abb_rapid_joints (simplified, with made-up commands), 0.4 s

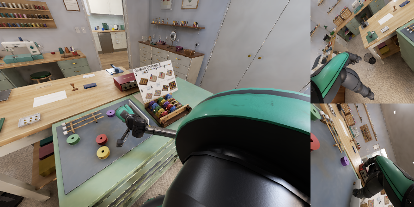R joints -4 42 -20 125 -25 -55 36, 511 -272 113, 52 -42 -74, 85 23 47, 47, tips 15 4 124, 15 89 125, 6 44 74, -10 40 66, -22 39 59. L joints -14 86 62 107 90 -98 14, 396 451 455, 0 0 -100, -100 0 0, 96, tips 15 12 123, 21 -106 124, 4 -106 125, -13 -107 122, -28 -104 102. Torso joints 343. Base. Head -48 37. Camera 102 -65 563, 50 -59 -63, -74 -67 4
T_ROB_R: MoveAbsJ [-3.5,42.3,-20.2,124.9,-25.1,-54.8,35.8], v10, fine, tool0;
T_ROB_R: g_MoveTo 46.9;
T_ROB_R: Set_thumb [14.9,4.4,124.4];
T_ROB_R: Set_index [15.1,88.6,125.5];
T_ROB_R: Set_middle [6.4,43.9,74.1];
T_ROB_R: Set_ring [-9.8,40.2,65.8];
T_ROB_R: Set_little [-21.6,39.0,59.4];
T_ROB_L: MoveAbsJ [-14.0,86.2,61.8,107.1,89.9,-97.7,13.7], v10, fine, tool0;
T_ROB_L: g_MoveTo 96.0;
T_ROB_L: Set_thumb [15.1,12.0,123.1];
T_ROB_L: Set_index [21.1,-105.7,124.2];
T_ROB_L: Set_middle [4.0,-106.2,125.3];
T_ROB_L: Set_ring [-12.5,-106.9,121.5];
T_ROB_L: Set_little [-28.1,-104.4,102.2];
Set_torso [343.4];
Set_base [0.0,0.0,0.0];
Set_head [-48.0,37.1];

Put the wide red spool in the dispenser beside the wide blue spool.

T_ROB_R: MoveAbsJ [15.5,38.8,-41.6,120.5,-14.2,-60.0,6.4], v300, fine, tool0;
T_ROB_R: g_MoveTo 46.3;
T_ROB_R: Set_thumb [15.4,4.3,124.3];
T_ROB_R: Set_index [15.1,88.8,125.5];
T_ROB_R: Set_ring [-9.9,40.3,65.2];
T_ROB_R: Set_little [-21.2,39.5,59.0];
T_ROB_L: MoveAbsJ [-14.0,86.1,61.8,107.1,89.9,-97.7,13.7], v10, fine, tool0;
Set_base [0.0,0.1,0.0];
